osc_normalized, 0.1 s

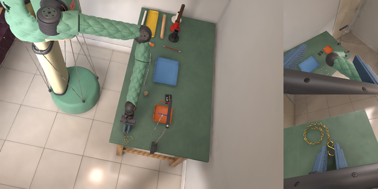R 572 -655 16, -8 -64 -76, -99 12 0, 17. L 578 -23 910, 47 -69 -56, -84 -55 -3, 110. Camera 520 -1165 1682, 8 44 -89, 99 4 12

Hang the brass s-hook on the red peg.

[0.001, -0.001, 0.029, 0.008, -0.025, 0.000, 0.75, 0.003, -0.005, -0.001, 0.000, 0.000, 0.000, -1.00]
